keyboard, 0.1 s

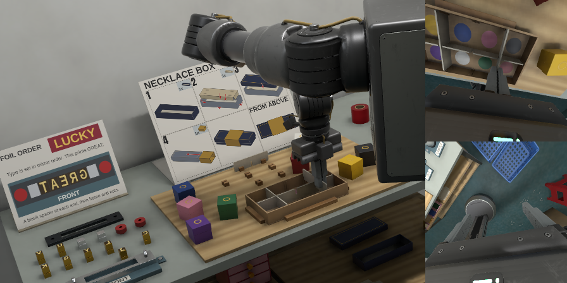R 820 452 1356, 0 100 0, 99 0 -15, 110. L 138 780 1421, 0 100 0, 91 0 42, 2. Base. Camera 832, -6 41 91, 99 16 0

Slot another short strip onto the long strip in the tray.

L> f3 x2
